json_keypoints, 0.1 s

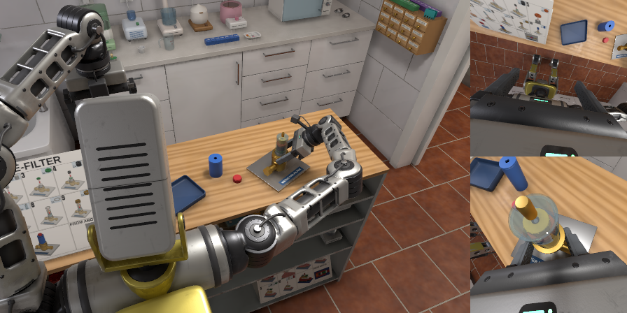R 472 -511 75, 37 57 -73, 84 -54 0, 58. L 341 13 464, 0 0 -100, 0 -100 0, 110. Base. Camera -332 -29 931, 68 -26 -68, -35 -94 1
{"right": {"points": [428.0, -580.1, 163.3, 439.6, -490.3, 75.4, 505.2, -532.6, 75.5]}, "left": {"points": [340.8, 13.0, 583.9, 341.0, -52.1, 463.9, 340.9, 77.9, 463.8]}, "base": [0.0, 0.0, 0.000]}

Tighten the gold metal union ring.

{"right": {"points": [414.1, -569.8, 162.8, 447.7, -488.0, 74.9, 496.0, -535.9, 75.0]}, "left": {"points": [340.9, 12.7, 583.8, 341.1, -52.4, 463.8, 341.0, 77.6, 463.8]}, "base": [-0.1, 0.0, 0.000]}
